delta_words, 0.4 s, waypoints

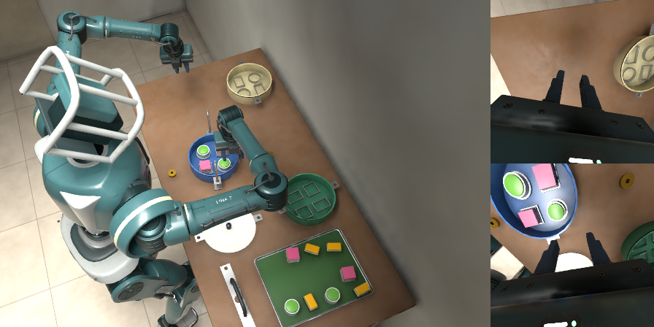R -56 1296 850, 0 100 1, 99 0 17, 48. L -251 1270 1219, 6 98 19, 100 -7 2, 28. Base. Camera 1435, -1 85 53, 100 1 0

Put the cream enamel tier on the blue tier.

R right 62 up 45 near 132 tipaway 0 L right 124 down 57 away 63 tipaway 13 cw 15
